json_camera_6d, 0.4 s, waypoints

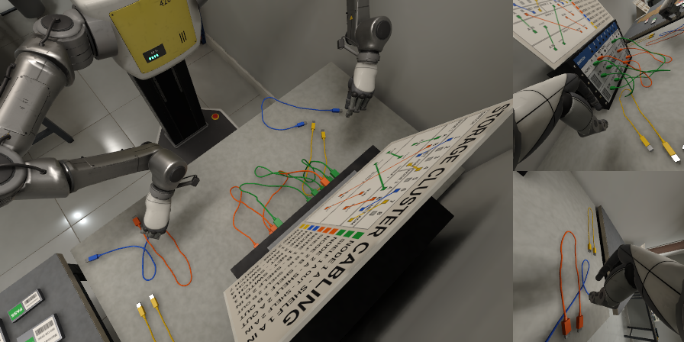R -315 172 830, -48 40 78, 1 89 -45, 14, tips 15 29 134, 16 72 136, 7 47 80, -11 43 71. L 305 -205 889, -6 59 81, 11 -80 59, 11, tips 15 -31 134, 16 -70 135, 7 -47 80, -11 -43 71. Base. Camera 941, -1 -38 -93
{"right": {"position": [-0.315, 0.172, 0.830], "rotation": [0.878, 0.208, 0.430, 0.009, 0.893, -0.451], "gripper": 0.014, "thumb": [0.015, 0.029, 0.134], "index": [0.016, 0.072, 0.136], "middle": [0.007, 0.047, 0.080], "ring": [-0.011, 0.043, 0.071]}, "left": {"position": [0.305, -0.205, 0.889], "rotation": [-0.991, -0.130, 0.015, 0.114, -0.799, 0.590], "gripper": 0.011, "thumb": [0.015, -0.031, 0.134], "index": [0.016, -0.070, 0.135], "middle": [0.007, -0.047, 0.080], "ring": [-0.011, -0.043, 0.071]}, "base": [0.000, 0.000, 0.000]}

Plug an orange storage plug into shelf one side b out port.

{"right": {"position": [-0.343, 0.158, 0.867], "rotation": [0.660, 0.593, 0.461, -0.483, 0.805, -0.344], "gripper": 0.015, "thumb": [0.015, 0.028, 0.134], "index": [0.016, 0.073, 0.135], "middle": [0.007, 0.047, 0.080], "ring": [-0.011, 0.044, 0.070]}, "left": {"position": [0.305, -0.205, 0.889], "rotation": [-0.991, -0.131, 0.015, 0.114, -0.799, 0.590], "gripper": 0.012, "thumb": [0.015, -0.031, 0.134], "index": [0.016, -0.070, 0.136], "middle": [0.007, -0.047, 0.079], "ring": [-0.011, -0.043, 0.071]}, "base": [0.000, 0.000, 0.000]}
